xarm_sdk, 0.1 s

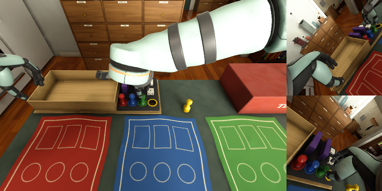R 569 4 83, 0 0 -100, 94 -35 0, 26, tips 13 20 104, 18 59 105, 3 58 106. L 494 278 171, 0 0 -100, -98 17 0, 35, tips 12 -15 104, 18 -63 106, 3 -63 105. Base. Head 0 28. Camera 267 2 401, 66 0 -75, 0 -100 0
right.set_servo_cartesian([568.9, 4.1, 83.0, 180.0, -0.1, 69.7])
right.set_gripper_position(274)
right.move_thumb(12.8, 19.9, 104.2)
right.move_index(18.1, 58.6, 105.1)
right.move_middle(3.1, 58.4, 105.5)
left.set_servo_cartesian([493.5, 278.4, 170.6, -179.8, -0.2, -100.1])
left.set_gripper_position(372)
left.move_thumb(12.2, -15.1, 104.3)
left.move_index(17.8, -63.2, 105.6)
left.move_middle(3.4, -62.8, 104.9)
base.move(0.0, 0.0, 0.0)
head.move(0.1, 28.0)

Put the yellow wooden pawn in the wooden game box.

right.set_servo_cartesian([568.0, -2.8, 104.5, 180.0, 0.0, 70.2])
right.set_gripper_position(388)
right.move_thumb(12.8, 14.4, 104.2)
right.move_index(18.1, 64.0, 105.1)
right.move_middle(3.1, 63.8, 105.5)
left.set_servo_cartesian([493.7, 278.5, 170.5, -179.8, -0.2, -100.1])
left.move_thumb(12.3, -15.2, 104.3)
left.move_index(17.8, -63.9, 105.5)
left.move_middle(3.5, -62.0, 104.9)
base.move(-0.1, 0.0, 0.0)
